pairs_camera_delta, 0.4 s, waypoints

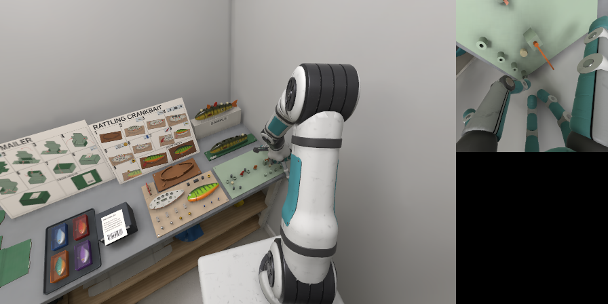R 261 36 956, 36 44 82, 81 -59 -4, 19, tips 0 -17 146, 113 -37 129, 10 15 147, -10 15 147, -112 -37 130. Base. Camera 814, 0 -65 -76

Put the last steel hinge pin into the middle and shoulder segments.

position x=+5 y=+6 z=+0 rotation rx=-0.1 ry=+0.2 rz=-2.1 grip=-1 thumb thumb_x=+0 thumb_y=+0 thumb_z=+0 index index_x=+0 index_y=+0 index_z=+0 middle middle_x=+0 middle_y=-1 middle_z=-1 ring ring_x=+0 ring_y=+0 ring_z=+0 little little_x=-2 little_y=-1 little_z=-2 | base forward=+0 left=+0 turn_left=+0.0
